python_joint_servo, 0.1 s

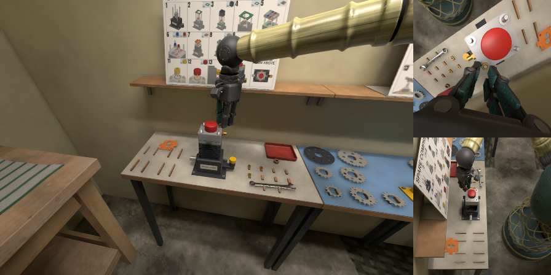R joints 140 28 55 104 -49 -76 113, 669 -58 220, 0 1 -100, 83 56 1, 18. Torso joints 443. Camera 138 1 509, 82 2 -57, 2 -100 0
arm.servo_j([2.443, 0.497, 0.969, 1.821, -0.858, -1.330, 1.976])
arm.gripper.move(0.018)
torso.move(0.443)

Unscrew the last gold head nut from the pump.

arm.servo_j([2.515, 0.464, 0.880, 1.840, -0.788, -1.276, 2.366])
